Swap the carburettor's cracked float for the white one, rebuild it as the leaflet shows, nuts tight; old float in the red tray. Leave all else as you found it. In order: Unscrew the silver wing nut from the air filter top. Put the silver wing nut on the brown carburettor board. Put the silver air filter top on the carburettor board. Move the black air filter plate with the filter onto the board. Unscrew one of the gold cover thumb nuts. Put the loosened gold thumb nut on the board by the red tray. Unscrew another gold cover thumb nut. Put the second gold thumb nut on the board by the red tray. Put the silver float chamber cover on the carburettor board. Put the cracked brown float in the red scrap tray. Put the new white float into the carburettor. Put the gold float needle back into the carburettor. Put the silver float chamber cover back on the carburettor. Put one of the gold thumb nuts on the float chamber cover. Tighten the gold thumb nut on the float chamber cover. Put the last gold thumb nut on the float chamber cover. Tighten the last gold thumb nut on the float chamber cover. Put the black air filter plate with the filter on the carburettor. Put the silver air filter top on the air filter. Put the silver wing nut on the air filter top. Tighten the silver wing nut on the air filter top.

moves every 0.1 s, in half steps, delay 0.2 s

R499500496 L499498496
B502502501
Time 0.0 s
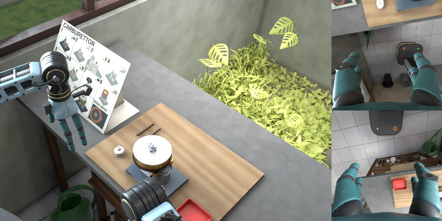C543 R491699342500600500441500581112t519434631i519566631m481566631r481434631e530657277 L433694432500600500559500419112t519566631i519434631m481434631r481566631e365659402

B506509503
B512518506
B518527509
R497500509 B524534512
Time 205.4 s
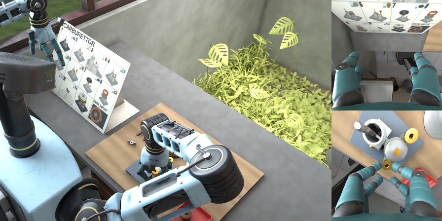C543 R497737424500600500600500497020t519482631i519518631m481516631r481484631e528651361 L399694520500600500572500431112t519566631i519434631m481434631r481566631e337659480

R480498503500624500500t500520490i500469483e481474521
R481498507500630500500t500520491i500469483m500480488r500520488e478472524
R487498506500594500500t500514495i500476489m500488494r500512494e485482519
R494498503502550500500t501508498i500485495m500496499r500504499
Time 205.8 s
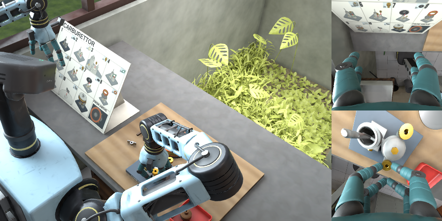C543 R495737425500600499582500443015t518485630i519516631m481505627r481495627e525647364 L399694520500600500572500431112t519566631i519434631m481434631r481566631e337659480

Rt501510497i500482493m500493497r500507497
Rt501512495i500479491m500490495r500511495
Rt501514494i500478490m500488494r500512494
R500500498500500500500r500512493
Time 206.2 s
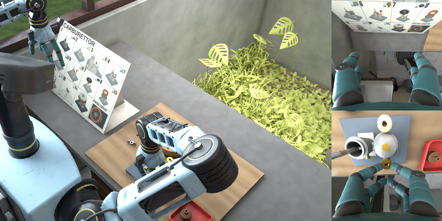C543 R494737425500600500568500427014t518484630i519515631m481506628r481494628e524646365 L398694520500600500572500431112t519566631i519434631m481434631r481566631e337659480

hold
Ri499478490
Ri499478490r500512494
R500500498
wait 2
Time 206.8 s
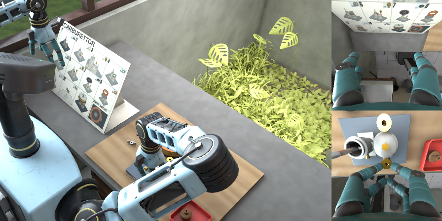C543 R493737425500600500568500427014t518485630i519515631m481506628r481494627e524646365 L399694520500600500572500431112t519566631i519434631m481434631r481566631e337659480

Rm500489494r500511494
Ri500479490r500510494
Rt500506498i500490496m500496497r500504497
Rt500499500i500501500m500502500r500498500
Rt500497500i500503500m500505500r500496500
Rt500496500i500504500m500506501r500494501
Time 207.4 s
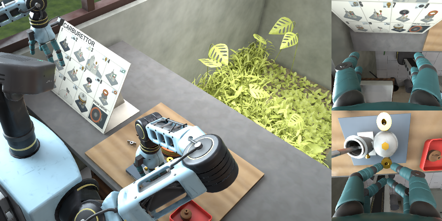C543 R493737425500600500568500427015t518485630i519516631m481507627r481493627e524646365 L399694520500600500572500431112t519566631i519434631m481434631r481566631e337659480

Rt500494500i500505500m500511502r500489502
Rt500494501m500511503r500489503
Rt500498501m500509502r500490502
Rm500506502r500494502
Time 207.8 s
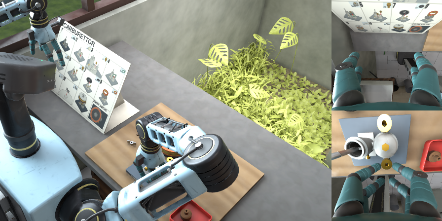C543 R493737425500600500568500427027t518478631i519521631m481518630r481483630e524646365 L399694520500600500572500431112t519566631i519434631m481434631r481566631e337659480

R502488498
R504472501
R507444507502494500500i500499500
R508416513500486500500
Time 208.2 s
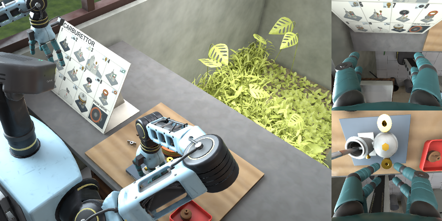C543 R494735425500600500568500427027t518479631i519522631m481522631r481478631e524646364 L399694520500600500572500431112t519566631i519434631m481434631r481566631e337659480

R516402532500466500500
R523404555500444500500
R534428581500418500500e492504546
R541458601500398500500e492520572
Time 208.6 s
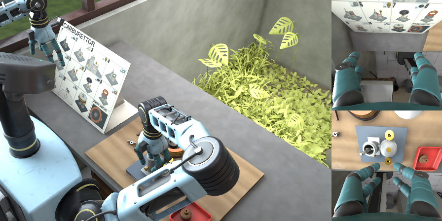C543 R497718432500600500583500444026t518479631i519521631m481522631r481478631e523644362 L398694520500600500572500431112t519566631i519434631m481434631r481566631e337659480

R545490610500388498500e491536589
R548516614500386500500e490552595
R547538610502388500500e486560596
R544556604502392500500
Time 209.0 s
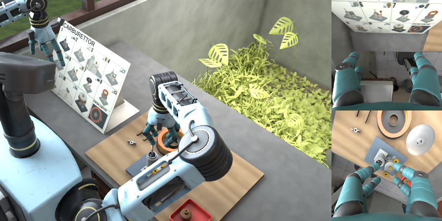C543 R505717452499600499600501506026t518479631i519521631m481522631r481478631e522648376 L399694520500600500572500431112t519566631i519434631m481434631r481566631e337659480

R541572597504400497500
R537584589504408497500
R531596576502422498500
R524604561502436500500
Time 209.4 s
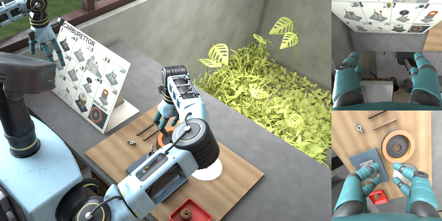C543 R511727467499600499583501556026t518479631i519521631m481522631r481478631e518661392 L399694520500600500572500431112t519566631i519434631m481434631r481566631e337659480

R517596540504456499500e472566547
R510578521504474497500
R503548508
R500524500
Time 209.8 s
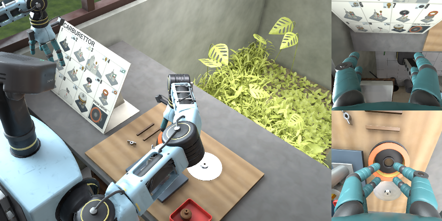C543 R515743476499600499562501578026t518479631i519521631m481522631r481478631e513673401 L399694520500600500572500431112t519566631i519434631m481434631r481566631e337660480

R500508498
hold
hold
hold
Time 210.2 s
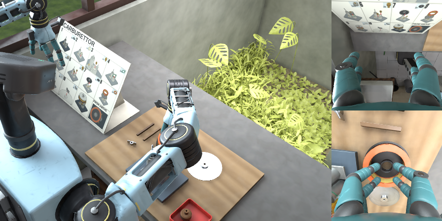C543 R515746476500600500561500579026t518479631i519521631m481522631r481478631e513675401 L399694520500600500572500431112t519566631i519434631m481434631r481566631e337660480

R500510498
R500520498
R500532498
R502534498
R501532496
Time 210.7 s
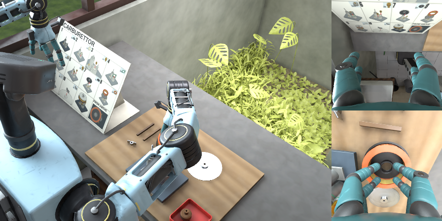C543 R515749477500600500561500579026t518479631i519521631m481522631r481478631e512676402 L399694520500600500572500431112t519566631i519434631m481434631r481566631e337660480

R499528496
R499516496
hold
hold
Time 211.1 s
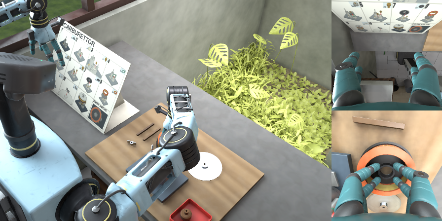C543 R515755476500600500561500579026t518479631i519521631m481522631r481478631e512679402 L399694520500600500572500431112t519566631i519434631m481434631r481566631e337660480

Rt500505500i500495500m500495500r500505500
hold
Rt500505500m500495500r500505500
Rt501500500r500505500
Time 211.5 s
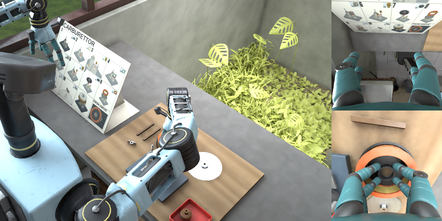C543 R515755476500600500561500579020t518482631i519518631m481519631r481481631e512680402 L399694520500600500572500431112t519566631i519434631m481434631r481566631e337660480

Rt500505498i500492497m500492497r500508497
Rt500511495i500484493m500483493r500516493
Rt500511496i500484493
Rt500509497i500485494
hold
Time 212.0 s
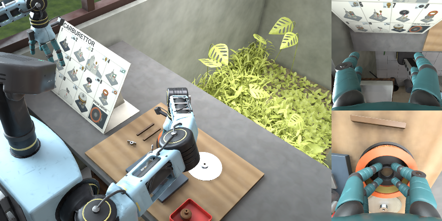C543 R515755476500600500561500579015t519484630i519516630m481516631r481484631e512680402 L399694520500600500572500431112t519566631i519434631m481434631r481566631e337660480

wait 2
R500486498
R499472496
R497442494
R496418489e508452488
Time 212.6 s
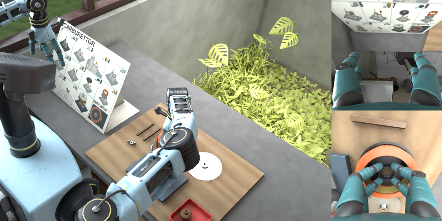C543 R515754477500600500561500579015t519485630i519516630m481516630r481484630e512679402 L399694520500600500572500431112t519566631i519434631m481434631r481566631e337660480

R491390481t500509497i500484494m500484494r500515494e513438480
R485376472t500510496i500482493m500482493r500517493e513426471
R475372460t499512495i500480491m500480491r500520491
R466376445i500479491m500480491r500521491
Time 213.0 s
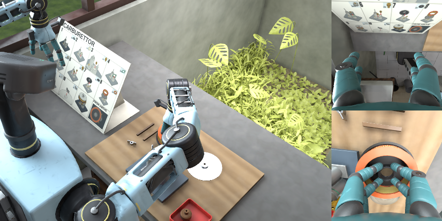C543 R514739475501600500561499579014t519485630i519516630m481516630r481484630e515669398 L399694520500600500572500431112t519566631i519434631m481434631r481566631e337659480

R457390426t499512495
R448406411498500502500e525438431
R440434397e526446425
R435460391e524458425
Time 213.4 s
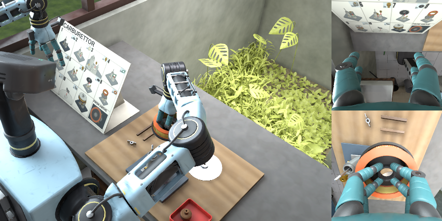C543 R507717463501600501561499579014t519485630i519515630m481516630r481484630e520656387 L399694520500600499572500431112t519566631i519434631m481434631r481566631e337659480

R441496401e522478437
R452526421
R471558450
R486578476
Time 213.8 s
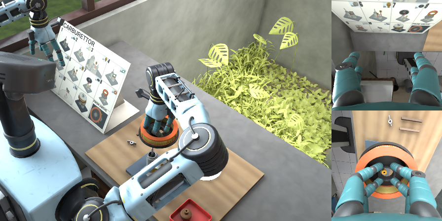C543 R497713448501600501561498579014t519485630i519515630m481516630r481484630e524651375 L399694520500600500572500431112t519566631i519434631m481434631r481566631e337659480

R494578491
R497562496
R499536496
hold
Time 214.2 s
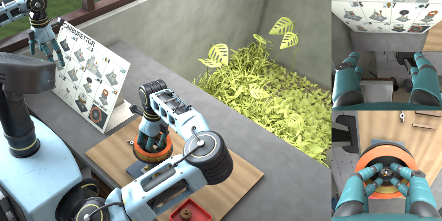C543 R495727444500600500561500579014t519485630i519515630m481516630r481484630e526655376 L399694520500600500572500431112t519566631i519434631m481434631r481566631e337659480

hold
hold
hold
R500506498
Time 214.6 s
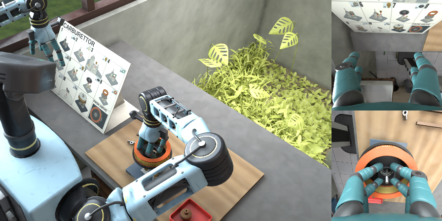C543 R495729444500600500561500579014t519485630i519515630m481516630r481484630e526656376 L399694520500600500572500431112t519566631i519434631m481434631r481566631e337659480

R500514498
R500518498
R500516498e499502504
R502510498
Ri501480491m501480491r501521491
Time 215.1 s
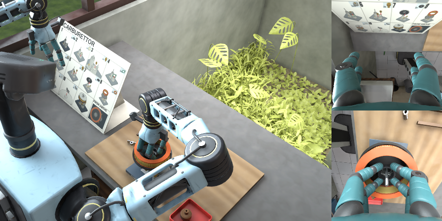C543 R495732444500600500561500579014t519485630i519515630m481516630r481484630e526657377 L399694520500600500572500431112t519566631i519434631m481434631r481566631e337659480

Ri501480491m501480491r501521491
Rt499512496i501480491m501480491r501521491
Ri501480491m501480491r501521491
R499500496t499509497i501484494m501485494r501516494
Rt500503499i500495498m500495498r500506498
Rt500499500i500501500m500501500r500499500
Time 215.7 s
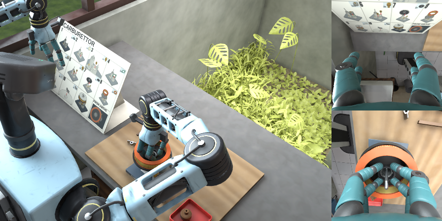C543 R495732444500600500561500579016t519484630i519517631m481517631r481483631e526657377 L399694520500600500572500431112t519566631i519434631m481434631r481566631e337659480

Rt500497500i500503500m500503500r500497500
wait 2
R500498498r500499500
R500484498
R502466498
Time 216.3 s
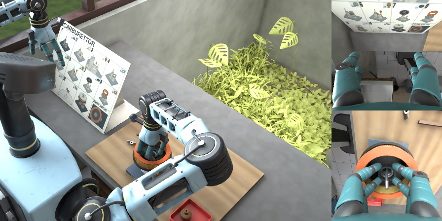C543 R495733444500600500561500579021t519482630i519519631m481519631r481481631e526657377 L399694520500600500572500431112t519566631i519434631m481434631r481566631e337659480

R504436497500498500500
R510418498500492500500t500494500i500506500m500506500r500494500
R529422503500472500500
R554444509500450500500t500494500i500506500e502494488
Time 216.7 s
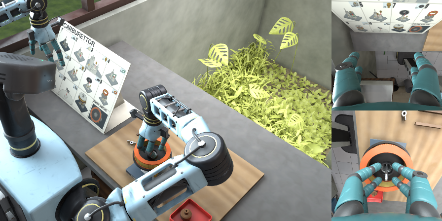C543 R495724444500600500560500580023t519480630i519520631m481520631r481480631e526654375 L399694520500600500572500431112t519566631i519434631m481434631r481566631e337659480

R584480518500422500500m500503500r500497500e509516494
R606512525500402500500e514534500
R612540526500394498500e516548509
R610558524500394498500e513552514
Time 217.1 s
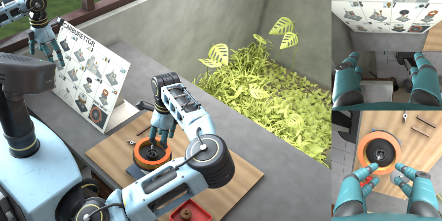C543 R508718447499600500523500597034t519475630i519525631m481525631r481474631e527656373 L399694520500600500572500431112t519566631i519434631m481434631r481566631e337659480

R603570523500396498500e509554517
R597576522502400498500e506554523
R591580521502404498500e502556526
R584584518502408498500e497552531
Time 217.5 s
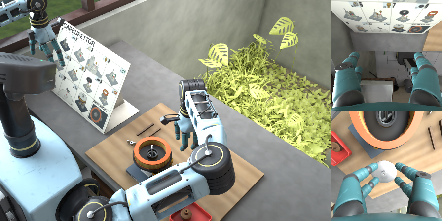C543 R526729452499600499461500592035t519474630i519526631m481526631r481474631e529665376 L399694520500600500572500431112t519566631i519434631m481434631r481566631e337660480

R576588516502414498500
R567586513502424498500
R548572508502444498500
R529554505502466498500
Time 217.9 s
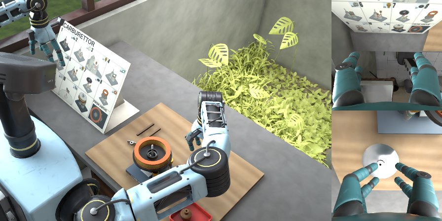C543 R540743455499600499420500560035t519474630i519526631m481526631r481474631e528675381 L399694520500600500572500431112t519566631i519434631m481434631r481566631e337660480

R514532500502484498500
hold
R500504498
hold
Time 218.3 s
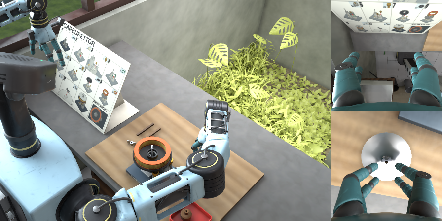C543 R544751456500600500412500547035t519474630i519526631m481526631r481474631e527679383 L399694520500600500572500431112t519566631i519434631m481434631r481566631e337660480

hold
R500510498
R499518496
R499524496
R499522496
